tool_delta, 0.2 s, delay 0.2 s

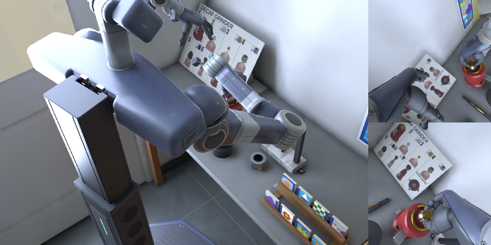R 90 1026 1129, -1 100 0, 58 1 82, 16, tips 14 30 124, 25 61 126, 6 61 125, -10 41 57, -22 42 51. L -28 888 1280, 0 100 0, -97 0 -26, 96, tips 15 12 123, 21 -106 124, 4 -106 125, -13 -107 122, -28 -104 102. Base. Camera 1981, -6 72 69, 100 8 0

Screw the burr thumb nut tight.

R501499500499500515505t500497500i500503500m500504500r501500500l500500501 L499500500 B500500500
